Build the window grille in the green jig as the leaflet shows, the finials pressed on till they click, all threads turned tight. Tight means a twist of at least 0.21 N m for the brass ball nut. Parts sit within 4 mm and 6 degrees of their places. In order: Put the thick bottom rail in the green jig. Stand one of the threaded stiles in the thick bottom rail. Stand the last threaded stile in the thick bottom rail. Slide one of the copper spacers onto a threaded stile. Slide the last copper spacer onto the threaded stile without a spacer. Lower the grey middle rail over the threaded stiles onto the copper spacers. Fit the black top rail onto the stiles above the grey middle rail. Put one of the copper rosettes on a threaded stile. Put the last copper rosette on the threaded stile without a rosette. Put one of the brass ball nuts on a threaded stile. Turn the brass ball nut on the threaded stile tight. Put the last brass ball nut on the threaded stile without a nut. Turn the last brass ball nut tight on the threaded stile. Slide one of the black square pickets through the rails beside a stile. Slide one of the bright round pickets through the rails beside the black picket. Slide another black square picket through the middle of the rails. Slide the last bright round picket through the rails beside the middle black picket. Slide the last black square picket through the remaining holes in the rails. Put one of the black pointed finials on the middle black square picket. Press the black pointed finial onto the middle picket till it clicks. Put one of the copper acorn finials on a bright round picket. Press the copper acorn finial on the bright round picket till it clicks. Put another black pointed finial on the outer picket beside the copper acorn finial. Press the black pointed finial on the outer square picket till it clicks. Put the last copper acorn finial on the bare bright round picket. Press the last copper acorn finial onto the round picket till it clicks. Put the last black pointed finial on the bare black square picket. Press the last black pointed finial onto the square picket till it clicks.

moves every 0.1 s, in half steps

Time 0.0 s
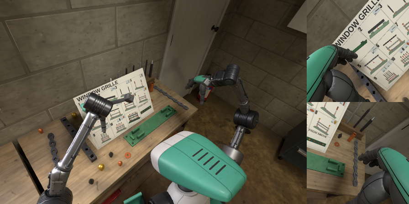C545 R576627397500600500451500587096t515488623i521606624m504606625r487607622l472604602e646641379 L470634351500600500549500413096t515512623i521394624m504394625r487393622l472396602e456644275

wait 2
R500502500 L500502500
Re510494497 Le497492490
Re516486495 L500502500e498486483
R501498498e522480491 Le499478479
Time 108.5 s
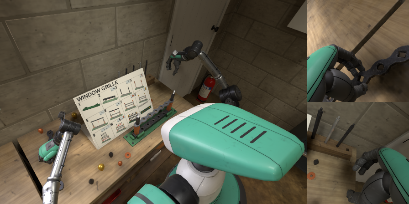C545 R552633450497600498455500589039t515520624i524574625m506574625r490540566l479539559e632634412 L418691333499600500586501552021t515471624i525435625m506435625r491459559l481464559e456650263

L500476500500504500500
L498452503500510500500
L496430509500514500500
L496420517500516500500
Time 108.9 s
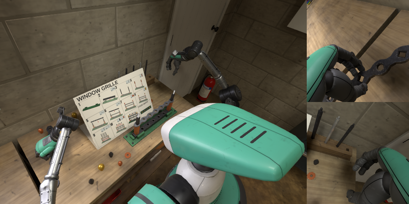C545 R552633450497600498455500589039t515520624i524574625m506574625r490540566l479539559e632634412 L417681335499600500589501545021t515471624i525435625m506435625r491459559l481464559e455648263

L497406527500518500500e494462520
L495398533499520502500e495456526
L495394540501524503500e498456532
L497394544501526503500e501456539
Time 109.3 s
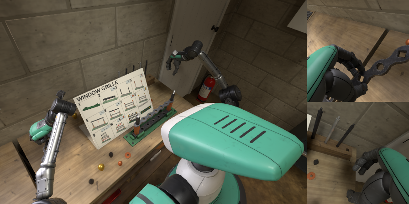C545 R552633450497600498455500589039t515520624i524574625m506574625r490540566l479539559e632634412 L416661342498600501595501531021t515472624i525435625m506435625r491459559l481464559e454639268

L503396550501526503500e503454545
L506398552501526503500e507454548
L512402558501530503500e509452547
L518406560501532503500
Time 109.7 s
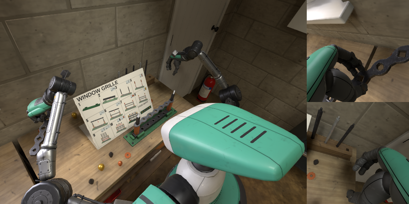C545 R552633450497600498455500589039t515520624i524574625m506574625r490540566l479539559e632634412 L417641353497600500599503511021t515471624i525435625m506435625r491459559l481464559e456630278

L529412565501534503500
L539416567502534501500
L553430569502536501500
L564442569502538501500
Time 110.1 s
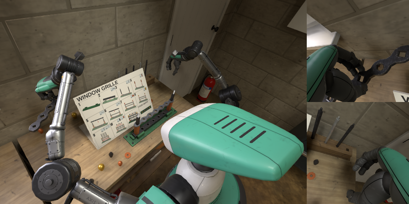C545 R552633450497600498455500589039t515520624i524574625m506574625r490540566l479539559e632634412 L426625368497600501599503485021t515471624i525435625m506435625r491459559l481464559e460621289

L578456567501536503500e522476539
L587468561502534501500e520482535
L596480554500532500500e519486529
L599488549500530500500
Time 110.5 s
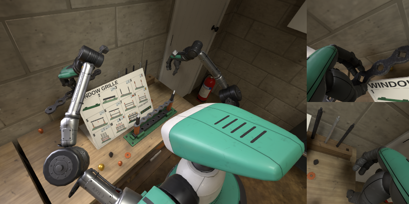C545 R552633450497600498455500589039t515520624i524574625m506574625r490540566l479539559e632634412 L444620381497600502592503461021t515472624i525435625m506435625r491459559l481464559e464617297

L603496544500528500500
L603504540499524497500
L605510534499522497500e517502528
L607510531501520498500e517488521
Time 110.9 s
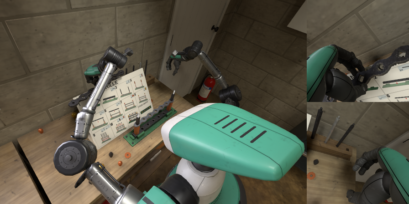C545 R552633451497600498455501589039t515520624i524574625m506574625r490540566l479539559e632634412 L466622389498600502584503446021t515471624i525435625m506435625r491459559l481464559e468618303

L606512528501518498500e518486519
L606516525499518497500e521478519
L607520523498516499500e522464510
Re500500500 L606520521498514499500e528454512
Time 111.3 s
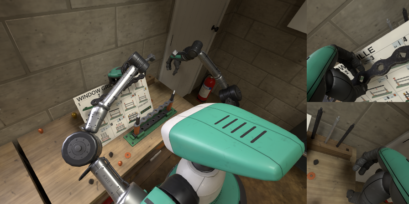C545 R552633450497600498455500589039t515520624i524574625m506574625r490540566l479539559e632634412 L488627395499600501577502436021t515472624i525435625m506435625r491459559l481464559e472613307

L606522518499512497500e533466522
L607522516499510497500e537472524
L606528513e541480532
L604530514500504500500e543490536
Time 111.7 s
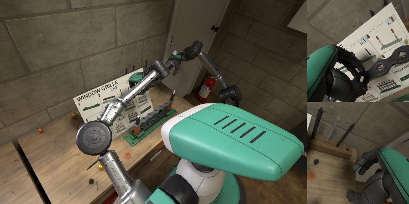C545 R552633450497600498455500589039t515520624i524574625m506574625r490540566l479539559e632634412 L510633399500600501573501432021t515472624i525435625m506435625r491459559l481464559e480607312

L602528513e545496537
L595532508e549484531
L580528506499500497500e548468518
L564526504e545462508
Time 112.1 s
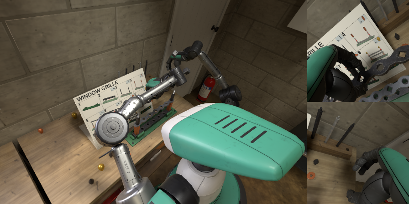C545 R552633451497600498455500589039t515520624i524574625m506574625r490540566l479539559e632634412 L529640401500600501572500431021t515472624i525435625m506435625r491459559l481464559e490603319

L542524502e535468504
L526522501e519486503
L510510499e508496503
L503502499
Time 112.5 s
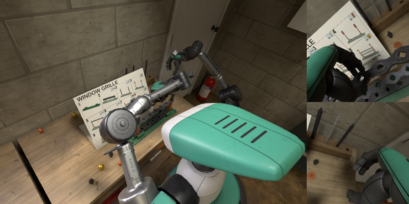C545 R552633450497600498455500589039t515520624i524574625m506574625r490540566l479539559e632634412 L534644401500600501572500431021t515471624i525435625m506435625r491459559l481464559e495599320

hold
hold
hold
hold
L501494498
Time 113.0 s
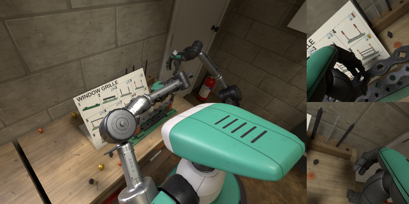C545 R552633450497600498455500589039t515520624i524574625m506574625r490540566l479539559e632634412 L533644401501600501572500431021t515472624i525435625m506435625r491459559l481464559e495599320

hold
hold
hold
L499498497
L499502497497500498500
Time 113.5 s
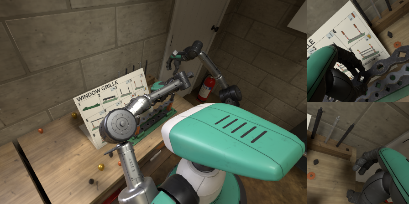C545 R552633450497600498455500589039t515520624i524574625m506574625r490540566l479539559e632634412 L534644401501600501572500431021t515472624i525435625m506435625r491459559l481464559e495599320

L499506497
L501506498
L501506498
L501506498
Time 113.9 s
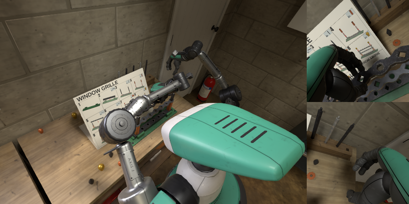C545 R552633450497600498455500589039t515520624i524574625m506574625r490540566l479539559e632634412 L534647401502600499572498431021t515471624i525435625m506435625r491459559l481464559e494600320

L499506497
L498506499
L500506500
L501508498
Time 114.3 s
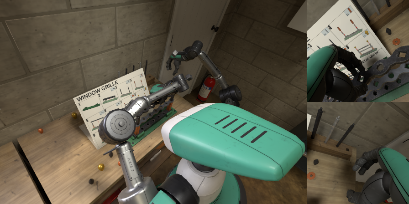C545 R552633450497600498455500589039t515520624i524574625m506574625r490540566l479539559e632634412 L533649401502600499572498431021t515472624i525435625m506435625r491459559l481464559e494601320

L501508498
L501506498
L501506498
L501508498
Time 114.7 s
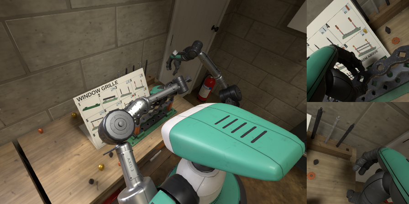C545 R552633450497600498455500589039t515520624i524574625m506574625r490540566l479539559e632634412 L534651401502600499572498431021t516471624i525435625m506435625r491459559l481464559e493602321

L500508500
L500506500
L501504498
hold
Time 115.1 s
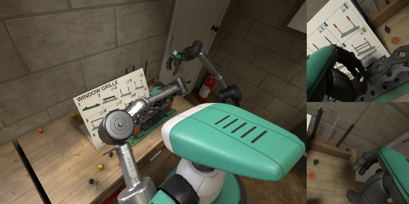C545 R552633450497600498455500589039t515520624i524574625m506574625r490540566l479539559e632634412 L534653401502600499572499431021t516471624i525435625m506435625r491459559l481464559e493603321

L501496498
hold
hold
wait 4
Rt500498501i499503501m500499499
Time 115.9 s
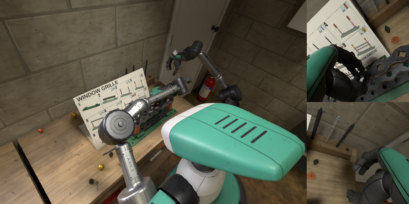C545 R552633450497600498455500589039t515520624i524574625m506574625r490540566l479539559e632634412 L534653401502600499572498431021t516471624i525435625m506435625r491459559l481464559e493603321

Rt500490502i497512502m499486491
Rt500479501i495523501m499473473
Rt501473499i495526498m500473462
Rt501478497i494519496m501487465
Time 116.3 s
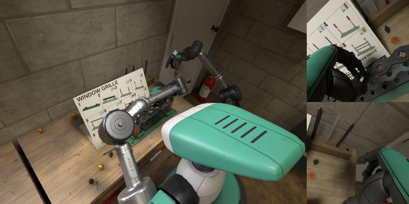C545 R552633450497600498455500589062t515495625i519600626m505545592r490540566l479539559e632634412 L534653401502600499572498431021t516471624i525435625m506435625r491459559l481464559e493603321

Rt500488497m501498479
Rm500498491
Rm500499494
Rt500504501i500499500 L498500499t503470488i497517494m500515493l500501501
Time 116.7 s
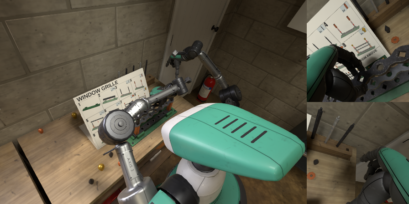C545 R552633450497600498455500589071t515488623i516606624m506543576r490540566l479539559e632634412 L534653401502600499572498431021t516472624i525435625m506435625r491459559l481464559e493603321

R498500499500494500500t500511501i499494501 Lt501486496i499508498m500507498
R494502501500486500500t500515501i499489502 L499498497t500501500i500499500m499500500l500499500
R488512504503478499500t500513497i500486499 L501496498m499499500l500499499
R478524507503472499500t500511492i500487494 Lt500501500i500498500m500498500
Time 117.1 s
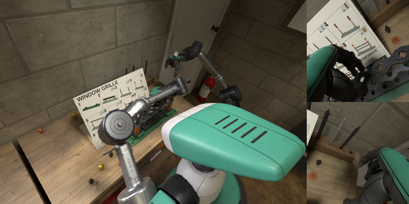C545 R550635451497600499445500583048t515505623i515591625m506544574r490540566l479539559e633634412 L533652401502600499572498431026t515474624i525434626m505434625r491459558l480464559e493603321

R473532508502466501500t501512483i500489488 L500482500t500501500i500498500m500498500l501500500
R471536512502462501500t501509485i501489484 L494464501t500503500i500496500m500496500l501500500
R471538514502462501500t500507491i501490489 L472458506t500507500i499493500m500493500r500500502l500499500
R468540515502462501500t499503499i500497499m500500499r500500499 L442464512498504499500t500506500l499498499
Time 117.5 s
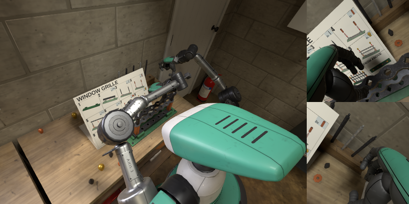C545 R544642454497600499425499566029t516517607i516576608m506544574r490540566l479539559e632637412 L530646402502600499572498431036t515478624i525428626m506428625r491459559l480464559e493602320

R470540516502462501500t499500500i500502500m500499500r499500500 L413474507498506499500t500503500i499497500r500501506
R472540517502462501500t500503499i500501500 L397484496499506497500l500499500e445504461
R473540516502462501500t501509496i501493496m500500499r500501499l500501499 L392490481501506498500r499500504l500499500e436504448
R474538517502462501500t501501499i500501499m500500499r500500499 L394496468500504500500r499500502e435508439
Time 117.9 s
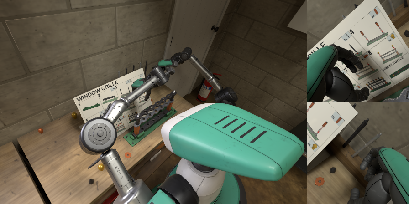C545 R538651457497600499409498542022t516522606i516574608m506543574r490540565l479539559e629640413 L509643400503600498569497428039t515480624i524426626m506426625r490460565l479462559e482602312

R477536516502462501500t500499500i500498499m500501500r500500501l500500501 L397498456500504500500m501500500l500499500e435510432
R480538516502462501500t500497501m500500501r500500501 L401504446r500500501l500499501e436516426
R481538514502462501500 L407502438e444512422
R482542512502462501500 L412506434499500502500e451514419
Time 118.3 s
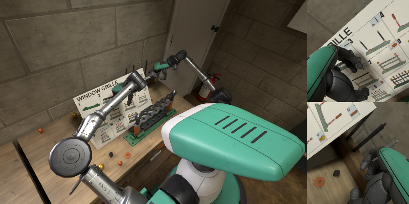C545 R534660461497600499401497516025t516519607i516574608m506543574r490540566l479539560e623643415 L489644388503600498568497427039t515480624i524426626m507426625r490460566l479461559e468605296

R482538512502462501500 L415504429
R486540510502462501500 L419506424
R487542506502462501500 L421506421502498501500
R489542502502462501500 L424504420e475520404
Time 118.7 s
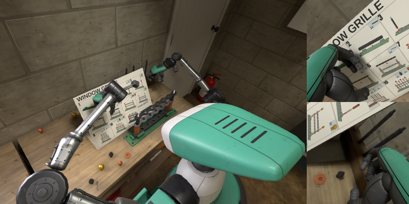C545 R530668462496600499401496488025t516519607i516574608m506543574r490540566l479539560e616646416 L472645372502600500568498427039t515480624i524426626m507426625r490460566l479461559e460610278

R489546498500462500500 L426504417501498503500e485518408
R492548494501464498500 L429504416501496503500e490524404
R494554487503462499500 L431506413e497526404
R497556479503462499500 L431504413499496502500
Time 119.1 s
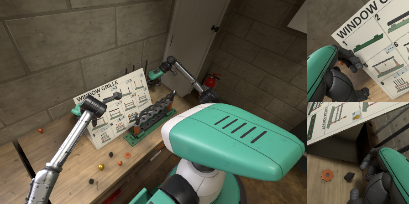C545 R529679461497600499408497462025t516519607i516574608m506543574r490540566l479539560e609649416 L457646354501600500570499428039t515480624i524426626m507426625r490460566l479461559e457615257

R498558470500462500500 L437502417501496503500
R499562461500462500500 L445504425501496503500
R501558460503466499500 L456504440502496501500
R501550462503468499500e501514496 L468506457
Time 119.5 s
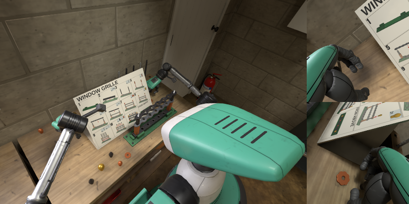C545 R529691453497600500421497439025t516519607i516574608m506543574r490540566l479539560e607654415 L446648340500600502572501430039t515480624i524426626m507426625r490460566l479461559e459621241

R501536474500474500500e497506498 L482504476
R500520486500482500500 L494502491
R500508493500490500500
hold
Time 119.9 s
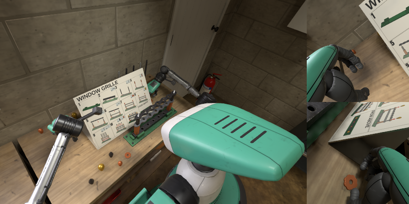C545 R529696450497600500428498430025t516519607i516574608m506543574r490540566l479539560e606655415 L445648338500600501572501430039t515480624i524426626m507426625r490460566l479461559e460622238

hold
R501512503497498498500
R499524504496498495500
R501528503
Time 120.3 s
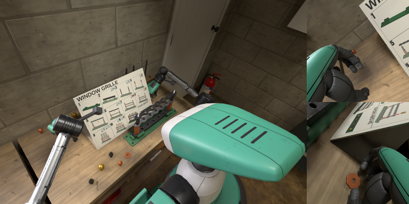C545 R529699450499600498429498430025t516519607i516574608m506543574r490540566l479539560e604656415 L445648338500600501572501430039t515480624i524426626m507426625r490460566l479461559e460622238

R500524500498500499500
R502514501
hold
R500498500
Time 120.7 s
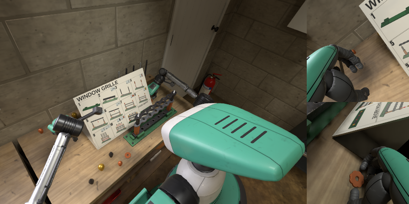C545 R529702451499600497429497430025t516519607i516574608m506543574r490540566l479539560e603657414 L445648338500600501572501430039t515480624i524426626m507426625r490460566l479461559e460622238

hold
hold
R500504500
R500508500
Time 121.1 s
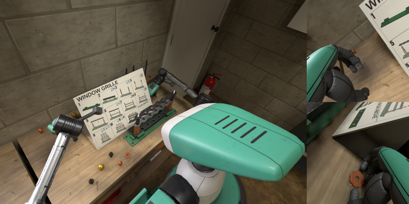C545 R529702451499600497429497430025t516519607i516574608m506543574r490540566l479539560e603657414 L445648338500600501572501430039t515480624i524426626m507426625r490460566l479461559e460622238

R501510498
R501510498501500498500
R500500500500500500500
hold
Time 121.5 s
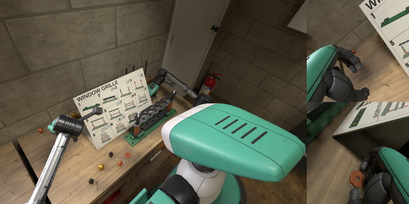C545 R529702450499600497429498430025t516519606i516574608m506543574r490540566l479539560e603657414 L445648338500600501572501430039t515480624i524426626m507426625r490460566l479461559e460622238

hold
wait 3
Ri500499500
R501502498501500498500t501504500i501495500
R501504498
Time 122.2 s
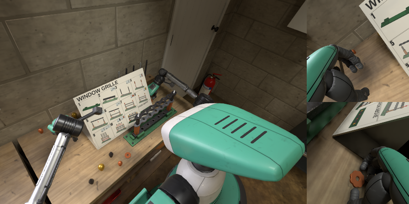C545 R529702450499600498429498430023t517520606i517573608m506543574r490540566l479539560e603657414 L445648338500600501572501430039t515480624i524426626m507426625r490460566l479461559e460622238

R502506501t500504500i500495500
R502508501i500495500
Rt500503500
R500510500i500496500
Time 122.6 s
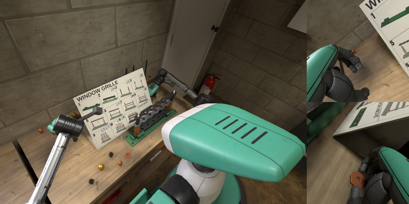C545 R529702450499600498429498430017t517523606i517567607m506543574r490540566l479539560e603657414 L445648338500600501572501430039t515480624i524426626m507426625r490460566l479461559e460622238

Rt500500501i500500501
Rt500504499i500496499m500500498r500500499l500500499
Rt500508498i501492497m500500497r500500497l501500497
Rt501510497i502490496m500500497
Ri502489496m500500497r500500497l501501497
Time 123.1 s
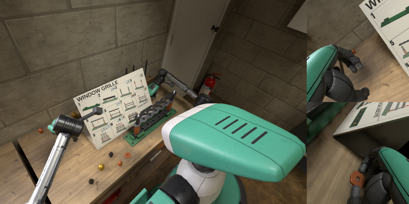C545 R529703450499600498429498430015t517525606i517567607m506543571r490540563l479539557e603657414 L445648338500600501572501430039t515480624i524426626m507426625r490460566l479461559e460622238

Rt501511497i502488496m500500497r500500497l501500497
Rm500500497
Rm500500497r500500497l500500498
R499500502
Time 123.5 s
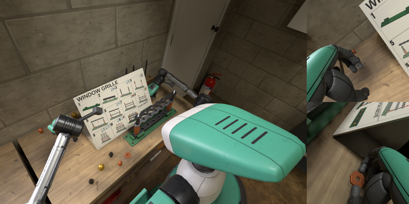C545 R529702450499600498429498430015t517525606i517567607m506543567r490540560l479539554e603657414 L445648338500600501572501430039t515480624i524426626m507426625r490460566l479461559e460622238

R500498500i502488495m500500497r500501497l500500498
R500496500
R501492498m500500497r500501498l500501498
R501486498
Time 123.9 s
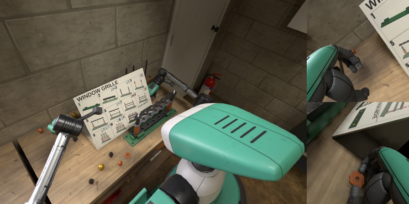C545 R529701450500600498429498430015t517525607i517566608m506543564r490541558l479540552e603657414 L445648338500600501572501430039t515480624i524426626m507426625r490460566l479461559e460622238

R502484501
R502486501t500511495m500501499r499501499l500501499
R500490500
hold
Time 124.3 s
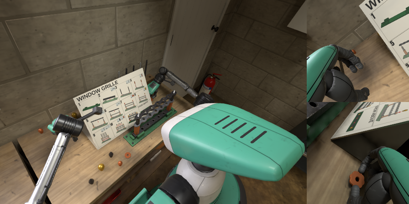C545 R529699450500600498429498430015t517525607i517567608m506544563r490542557l478541551e604656415 L445648338500600501572501430039t515480624i524426626m507426625r490460566l479461559e460622238

Rr500502499l500501500
hold
hold
R507488507500504500500
R518470519500508500500
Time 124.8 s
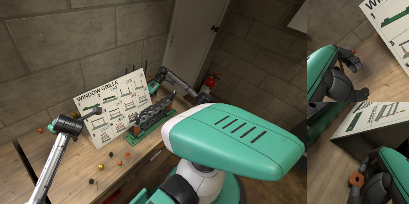C545 R530697452500600498428498431015t517525607i517567608m506544563r490543556l478542551e604656415 L445648338500600501572501430039t515480624i524426626m507426625r490460566l479461559e460622238

R529446529498518499500
R535428533498526499500
R538410526498532499500
R537400513498534499500
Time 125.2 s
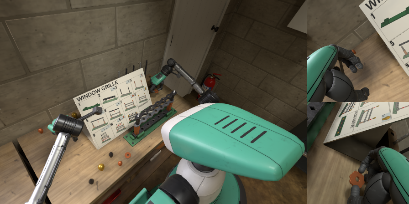C545 R537682457500600497416498446015t517525607i517567608m506544563r490543556l478542551e609651416 L445648338500600501572501430039t515480624i524426626m507426625r490460566l479461559e460622238

R538396494498536499500e564466497
R537398477499534497500
R538406458499534497500
R538414443499532497500
